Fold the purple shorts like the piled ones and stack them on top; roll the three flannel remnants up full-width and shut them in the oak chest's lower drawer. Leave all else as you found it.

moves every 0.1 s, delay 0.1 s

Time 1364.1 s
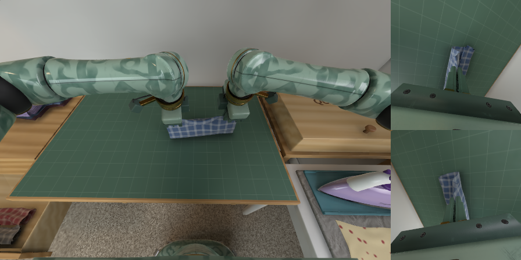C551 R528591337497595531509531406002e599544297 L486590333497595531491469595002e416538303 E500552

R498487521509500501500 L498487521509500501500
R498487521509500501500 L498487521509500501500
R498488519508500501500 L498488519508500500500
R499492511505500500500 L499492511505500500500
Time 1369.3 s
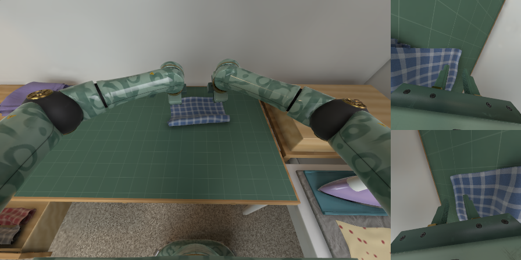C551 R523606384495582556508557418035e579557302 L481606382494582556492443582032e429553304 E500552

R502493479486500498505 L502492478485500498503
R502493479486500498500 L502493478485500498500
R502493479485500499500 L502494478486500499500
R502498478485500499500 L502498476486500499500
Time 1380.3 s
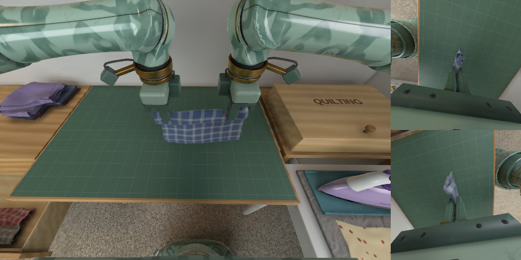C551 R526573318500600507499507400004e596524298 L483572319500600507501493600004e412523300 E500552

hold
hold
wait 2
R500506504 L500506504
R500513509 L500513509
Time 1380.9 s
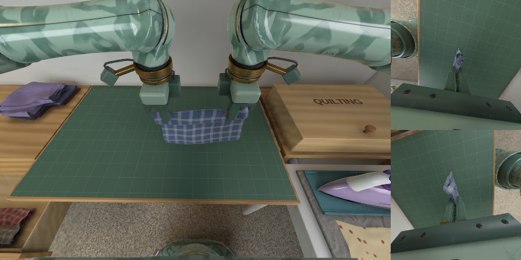C551 R526573318500600507499507400004e596524298 L483572319500600507501493600004e412523300 E500552

R500517512 L500517512
R500517512 L500517512
R501515512 L500515512
R501514514 L500514513
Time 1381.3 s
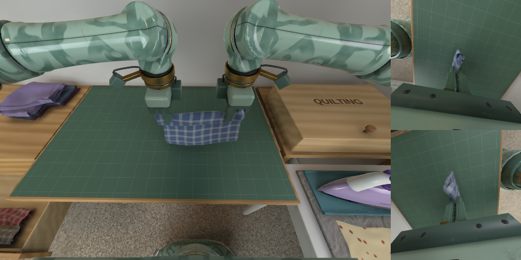C551 R526579323500600506500506400004e595529299 L483579323500600506501494600004e413528301 E500552

R500514515 L500514515
R500514515 L499514515
R500513514 L499513515
R500514515 L500513514
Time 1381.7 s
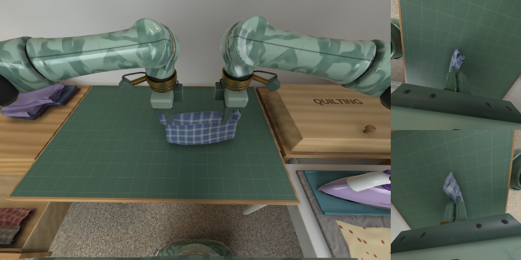C551 R526585329500600506500506400004e594535300 L483585329500600506501494600004e415533302 E500552

R501515517 L500515516
R501518518e494518502 L500518519
R500518519500500500500e492519502 L500519520
R500518520 L500518520500500500500
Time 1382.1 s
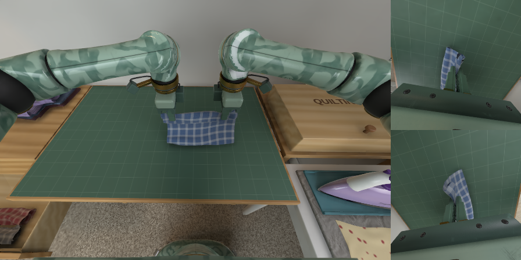C551 R526592336500600506500506400004e591540301 L483592336500600506501494600004e417539303 E500552

R501518520500501500500 L500517519
R501518519 L500518519
R501518520500500500500 L500518520
R500518520 L500518521
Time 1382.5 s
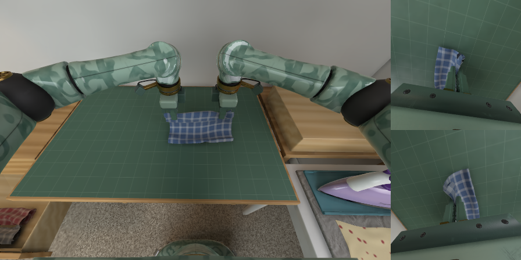C551 R526600344500600505499505400004e587547302 L483600345500600505501495600004e421545304 E500552

R500518520 L500518520
R500518520 L500517520
R501517520 L500517520
R501515518 L500515518
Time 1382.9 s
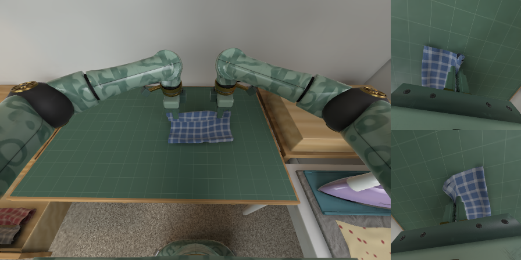C551 R526608353500600504499504400004e581552303 L483608353500600505501495600004e427550305 E500552

R500509510 L500509510
R500503503
L499498500
hold
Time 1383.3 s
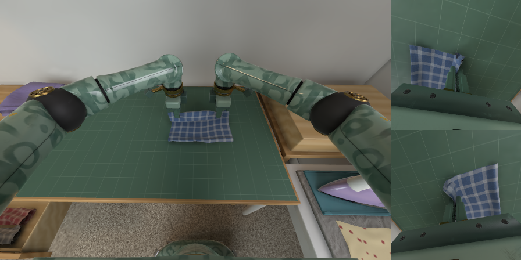C551 R526613358500600505500505400004e577554303 L483612358500600505501495600004e431553305 E500552

R500499500
hold
R500499499504500500500 L500500499504500500500
R501500499511500500500 L500501498510500500500
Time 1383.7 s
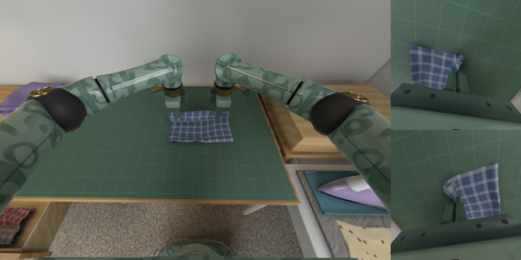C551 R526613358500600505499505400004e577554303 L483612358500600505501495600004e431553305 E500552

R501502498516500500500 L500501497515500500500
R501502497517501499500 L500500497517501500500
R500502497518501499500 L500501497518501500500
R500501498518500500500 L500501497518500499500
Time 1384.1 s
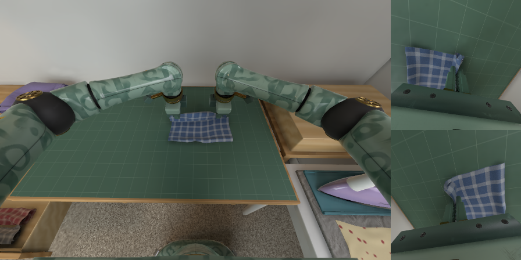C551 R526613357500597524499524403004e584557301 L483613358500597524501476597004e424554303 E500552

R501502497518500500500 L500501497518500499500
R501502496519500500500 L500502496519500500500
R500503496520500499500 L500503496520500500500
R501503496521500499500 L500503496520500500500
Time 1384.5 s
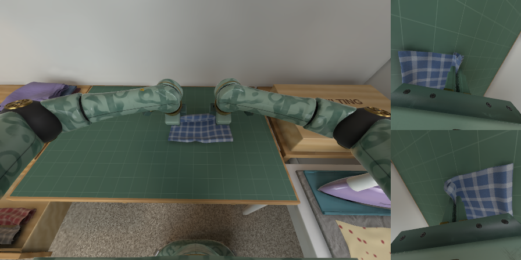C551 R526614356500587549499549413004e591561297 L483613357500587549501451587004e417558300 E500552

R501504496520500500500 L500503496520500500500
R502504497518500500500 L501503496518500500500
R502504498517500499500 L501503497517500500500
R501504498516500499500 L501504498516500500500
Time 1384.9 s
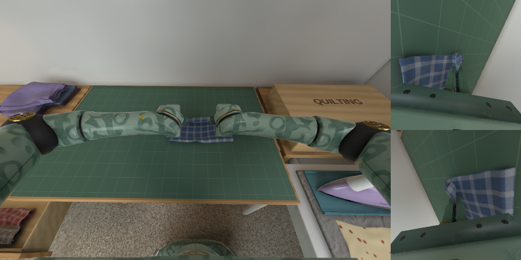C551 R526616355500571571499571429004e595567293 L483615355501571571500429571004e414564297 E500552

R501503498513500500500 L501503498512500500500
L500501498506500500500
hold
hold
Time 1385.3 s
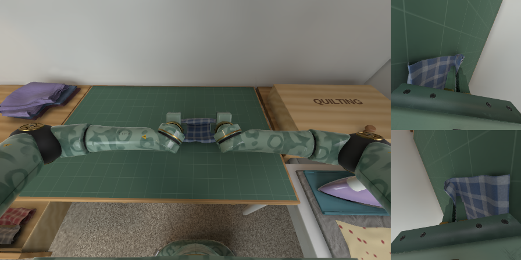C551 R526617354500557582500582443004e596572290 L484616354501558582500418558004e414569295 E500552

hold
R500498501500501500510 L500498501501500500510
R500496502500501500513 L500496502501500500513
R500495502 L500495503
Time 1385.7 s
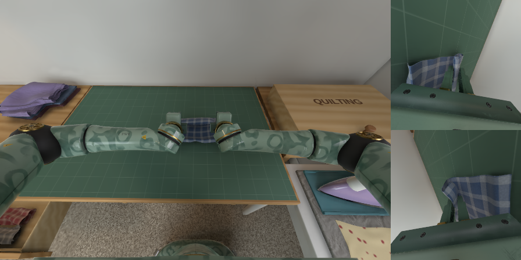C551 R526617354501558582499582442017e595572290 L484616355501557582500418557017e414569295 E500552

R500495502501500500509 L500495503500500500509
R500495503 L500495503
R500495502500500500500 L500495501
R500495495499500500500e502495502 L500496494499500500500
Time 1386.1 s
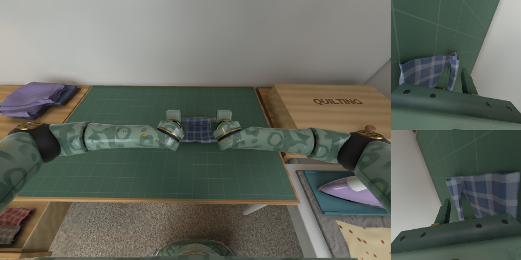C551 R526615356501557582499582443026e595571291 L484614356501557582500418557026e414568295 E500552

R500496487498500500500 L500496487498500500500
R500497483498500500500 L500496483498500500500
R500497483497500499503 L500497484497500500503
R500495488493500500500 L500496488493500500500
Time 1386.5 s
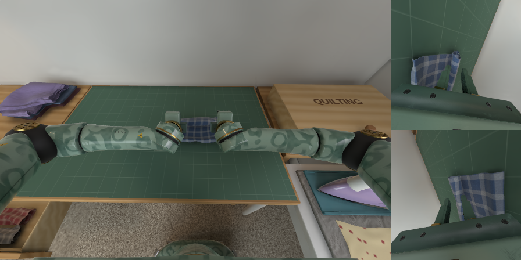C551 R527614350501559581499581441026e596570291 L483612351501559580500420559026e413568295 E500552

R499493493489500500500 L500494493489500501500
R499492496488500500500 L500492496488500501500
R500491495487500500503 L500492496487500500503
R500491495487500500500 L500493495487500500500
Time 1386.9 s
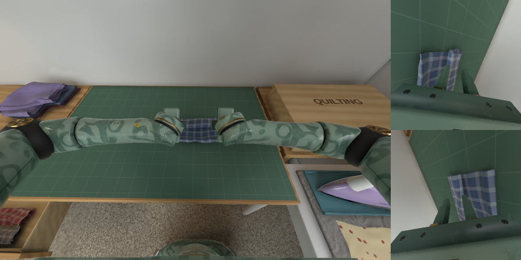C551 R526611347501571571499571429032e597568292 L483610348500571571501429571032e412566296 E500552

R500492494486500500500 L500493495487500500500
R500495491484500501500 L500496491485500500500
R500499487482500501500 L501499486482500500500
R501500484481500500500 L501500483480500500500
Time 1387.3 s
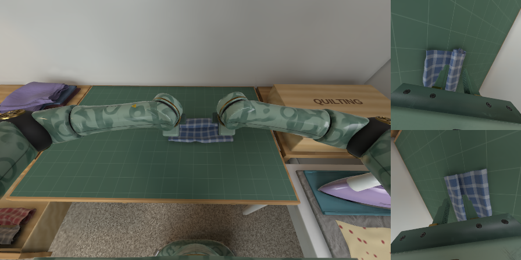C551 R527608344500584554499554416032e596563294 L483608345501584554501446584032e413561298 E500552

R501500483480500500503 L501500483480500500503
R501500483480500500500 L501500483480499500500
R501500482480500500500 L501500483480499501500
R501500482480500500500 L501500483480500501500
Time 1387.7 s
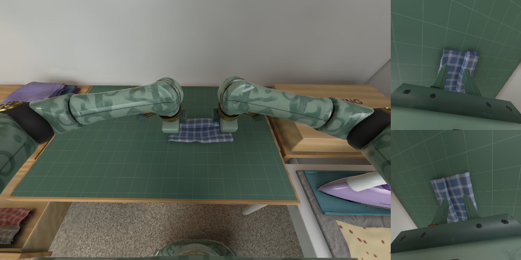C551 R527609338500596528499528404035e595559296 L484608338500596528500472596035e415557300 E500552

R501499484481500500500 L501499483481500500500
R500499490488500500500 L500499489488500500500
R500499496
hold
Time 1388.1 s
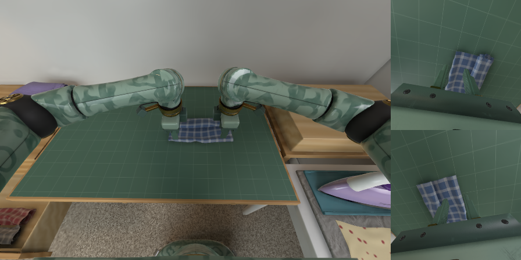C551 R527609332500600507499507400035e593555298 L484608333500600507501493600035e417554301 E500552

hold
hold
hold
R501500499
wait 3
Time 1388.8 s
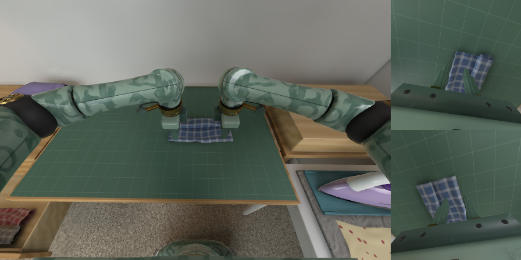C551 R528609332501600507499507400035e594555298 L484608333500600507501493600035e417554301 E500552

R500507500498500500500 L500508500498500500500
R501515499496500500500 L500516500496500500500
R501520499495500500500 L500521501495500500500
R501519498496500500500 L500520501496500500500
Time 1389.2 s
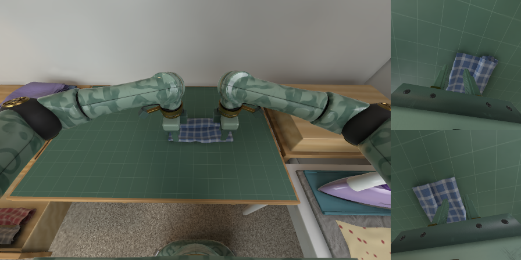C551 R528613332501600503499503400035e593557298 L484613333500600503501497600035e418556301 E500552

R501519499497500500500 L500518500
R501519499 L500516499
R500512499 L500510500
L500503500500500500500
